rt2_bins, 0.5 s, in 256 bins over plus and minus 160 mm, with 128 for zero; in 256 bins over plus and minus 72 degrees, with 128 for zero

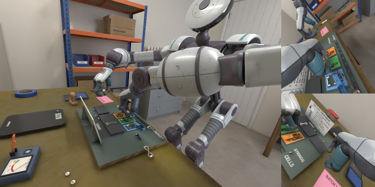R 680 -234 71, 0 0 -100, 91 42 0, 3, tips 24 41 133, 27 75 136, 9 54 93. L 632 -6 36, 9 0 -100, -11 99 -1, 0, tips 24 -44 134, 27 -69 136, 9 -55 79. Base. Camera 918 526 357, -53 -79 -31, -84 53 9

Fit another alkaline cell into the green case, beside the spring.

0 128 128 128 128 128 128 249 128 128 128 128 128 128 128 128 128 127 128 128 128 93 121 255 128 128 128 128 128 128 128 128 128 128 128 128
